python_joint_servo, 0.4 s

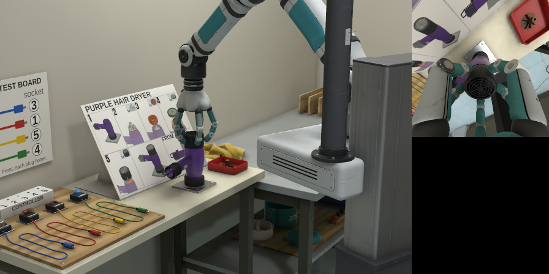R joints -8 38 94 0 48 169, 632 85 157, 0 0 -100, -95 -32 0, 60, tips 0 -38 146, 36 -12 146, 22 30 146, -22 31 146, -36 -11 146. Torso joints 777. Camera -1031 1162 706, 80 -54 -27, -56 -83 0
arm.servo_j([-0.145, 0.661, 1.636, 0.003, 0.842, 2.955])
arm.gripper.move(0.060)
arm.move_thumb(0.000, -0.038, 0.146)
arm.move_index(0.036, -0.012, 0.146)
arm.move_middle(0.022, 0.030, 0.146)
arm.move_ring(-0.022, 0.031, 0.146)
arm.move_little(-0.036, -0.011, 0.146)
torso.move(0.777)

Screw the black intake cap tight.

arm.servo_j([-0.145, 0.660, 1.637, 0.002, 0.842, 2.765])
arm.gripper.move(0.067)
arm.move_thumb(0.000, -0.041, 0.146)
arm.move_index(0.040, -0.013, 0.146)
arm.move_middle(0.024, 0.033, 0.146)
arm.move_ring(-0.025, 0.034, 0.146)
arm.move_little(-0.039, -0.013, 0.146)
